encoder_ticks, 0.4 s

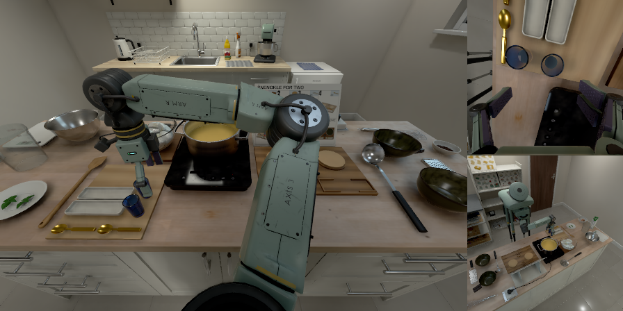R joints 27 113 -74 110 -62 97 -14, 573 233 95, -2 -1 -100, 98 20 -2, 111. Torso joints 618. Base. Head 0 40. Camera 241 0 457, 77 0 -64, 0 -100 0
2357,3333,1210,3301,1346,3149,1890,111,618,0,0,2048,2047,2504

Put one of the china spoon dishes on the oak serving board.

2147,3337,1139,3126,1312,3157,2006,111,618,0,0,2048,2047,2504
